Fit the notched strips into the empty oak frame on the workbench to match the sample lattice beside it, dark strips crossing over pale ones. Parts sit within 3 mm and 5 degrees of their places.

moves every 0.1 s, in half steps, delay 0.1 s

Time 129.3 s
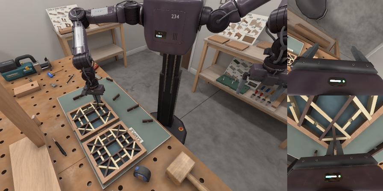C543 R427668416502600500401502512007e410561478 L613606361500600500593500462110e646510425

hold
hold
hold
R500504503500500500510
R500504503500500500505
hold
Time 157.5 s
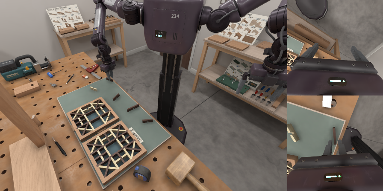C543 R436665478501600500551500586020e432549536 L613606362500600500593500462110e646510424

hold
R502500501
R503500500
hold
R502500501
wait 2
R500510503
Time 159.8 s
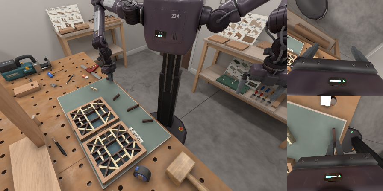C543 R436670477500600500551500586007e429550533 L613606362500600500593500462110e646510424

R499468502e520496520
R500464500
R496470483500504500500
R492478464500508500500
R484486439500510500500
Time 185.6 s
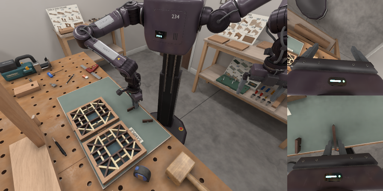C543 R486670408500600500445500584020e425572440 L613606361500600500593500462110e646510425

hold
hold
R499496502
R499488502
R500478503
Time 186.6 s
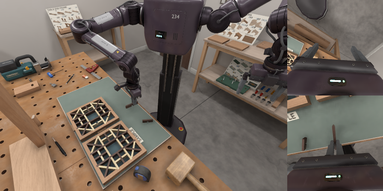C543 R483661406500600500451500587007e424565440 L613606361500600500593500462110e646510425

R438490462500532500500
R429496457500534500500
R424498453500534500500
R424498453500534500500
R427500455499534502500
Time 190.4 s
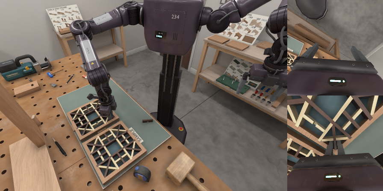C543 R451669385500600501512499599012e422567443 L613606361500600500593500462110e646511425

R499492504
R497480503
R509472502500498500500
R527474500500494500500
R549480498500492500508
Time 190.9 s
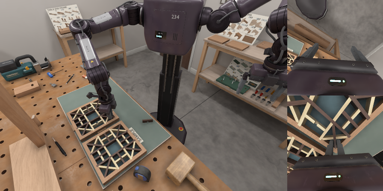C543 R452666385500600501511499599012e421566444 L613606361500600500593500462110e646510425

R572486496500492500500
R589492495500492500500
R597496495500492500500e542504449
R602498496500490500500e551506444
R603498494498490499500e554512447
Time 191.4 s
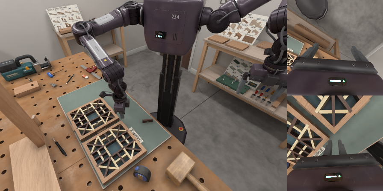C543 R473662383500600501503499600020e428566435 L613606361500600500593500462110e646510425

R602500496498492499500e559510448
R597498495498492499500e563488446
R586502496498490499500e563488452
R571508498499490502500
R551510499500492500500
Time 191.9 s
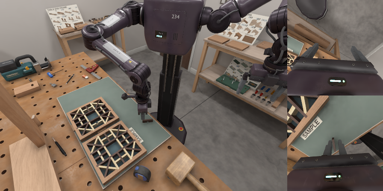C543 R502663381500600500493499600020e447566419 L613606361500600500593500462110e646510425

R533512499498494499500
R517510502
R505504504
R500498503
R500498503
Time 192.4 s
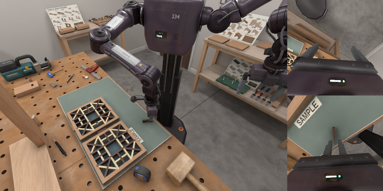C543 R508666381500600500490500599020e451568417 L613606361500600500593500462110e646510425

hold
R500504503
R499512502
R499518502
R499518502
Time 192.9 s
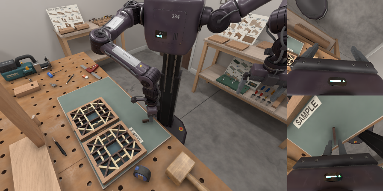C543 R509667381500600500490500599020e451569417 L613606361500600500593500462110e646510425

R499514502
hold
hold
R499498504500500500480
hold
hold
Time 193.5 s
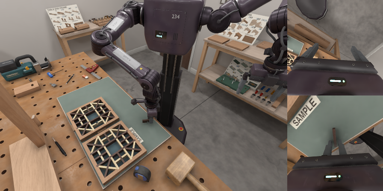C543 R509670381500600500490500599020e452571417 L613606361500600500593500462110e646510425

hold
hold
hold
R499496502
R499488502
R500478503
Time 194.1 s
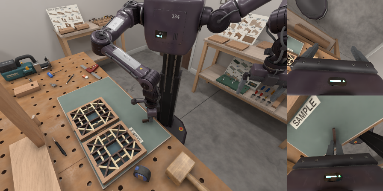C543 R509669380500600500490500599007e452570417 L613606361500600500593500462110e646510425

R499468504
R495464503500502500500
R479470500500512500500
R460478497500522500500
R436486494500530500500
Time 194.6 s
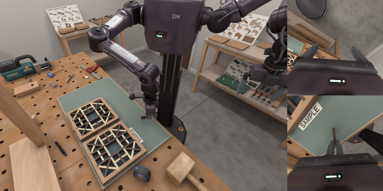C543 R506662380500600500496500600007e449567418 L613606361500600500593500462110e646510425

R416492493500534500500
R399496491501536498500e447488536
R393498489500536500500
R390498489500536500500
R392498490500536500500
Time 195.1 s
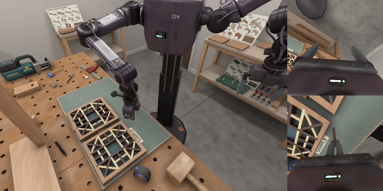C543 R480660377500600500529500596007e436565427 L613606361500600500593500462110e646510425

R390498489499536502500
R393500489499536502500
R394500490500536500500
R400500490500536500500
R414504492499536502500
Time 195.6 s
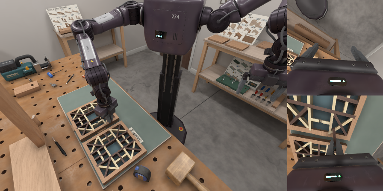C543 R451660373500600500560500580007e426564437 L613606361500600500593500462110e646510425

R433508495499534502500
R454512497500526500500e503504497
R472512499500518500500e505502494
R486506501499510502500
hold
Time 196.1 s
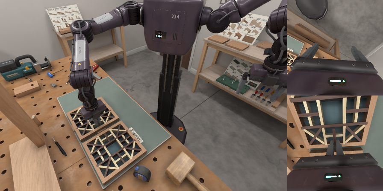C543 R437663371500600500578500563007e425565439 L613606361500600500593500462110e646510425

hold
hold
R500500503
R502502501501500498500
R500504503
R500504503
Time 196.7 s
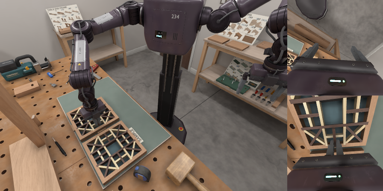C543 R437664371500600501578500562007e425566438 L613606361500600500593500462110e646510425

R500506503
R500506503
hold
hold
hold
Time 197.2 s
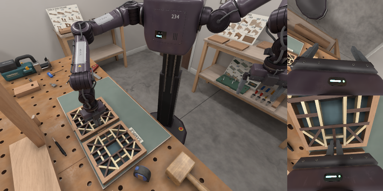C543 R437665371500600501578500562007e425567438 L613606361500600500593500462110e646510425

R499506502
R499512502
R500514503
R499512504
R499512504
R499508504
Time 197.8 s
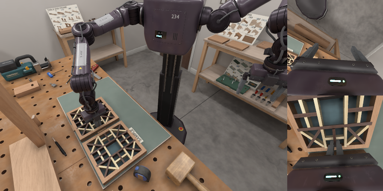C543 R437668371500600501578500562007e426568438 L613606361500600500593500462110e646510425

R500504503
hold
hold
R500502503500500500500
R500502503500500500510
R500502503500500500507
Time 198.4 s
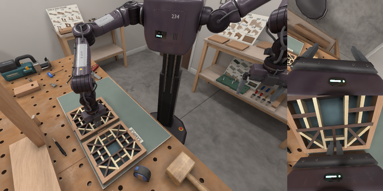C543 R437669371500600501578500562007e426569437 L613606361500600500593500462110e646510425

hold
hold
R499496502
R500482503
R499468507
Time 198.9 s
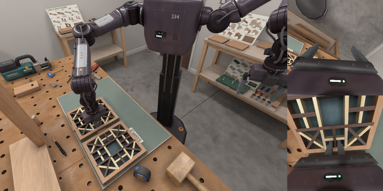C543 R437669371500600501578500562014e426569437 L613606361500600500593500462110e646510425

R496460520
R493456536500500500540
R488454556500500500540
R484454573500500500540
R482454585500500500540
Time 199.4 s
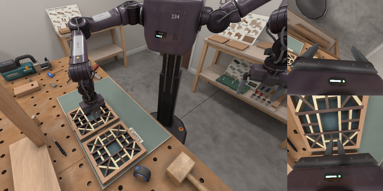C543 R435658380499600501578500562014e420564445 L613606361500600500593500462110e646510425

R481454592498500499540e464466578
R481460595501500498540e472460584
R482466593501500498500
R482480593
R482492593
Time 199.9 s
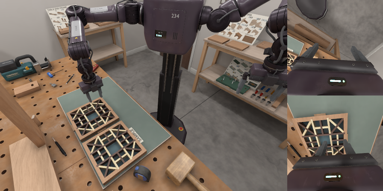C543 R430647405500600500578500562054e411556470 L613606362500600500593500462110e646510424

R482500593
R482500593
R482500591
R485500585
R488500572
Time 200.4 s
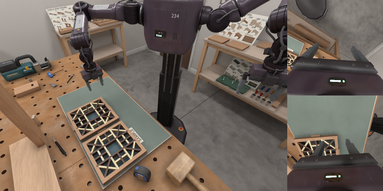C543 R425647430500600500578500562069e411557496 L613606362500600500593500462110e646510424

R491498556
R493498539
R495500524500500500500
R499500513
hold
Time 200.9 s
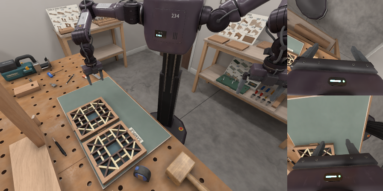C543 R422647442500600500578500562069e415557511 L613606362500600500593500462110e646510424

hold
hold
hold
hold
hold
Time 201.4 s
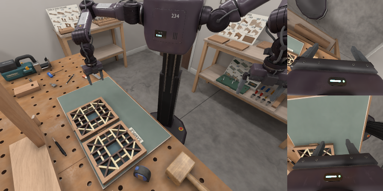C543 R422647442500600500578500562069e415557511 L613606362500600500593500462110e646510424

hold
hold
hold
hold
hold
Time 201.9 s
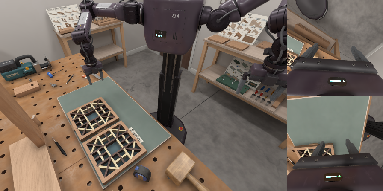C543 R422647442500600500578500562069e415557511 L613606362500600500593500462110e646510424

done
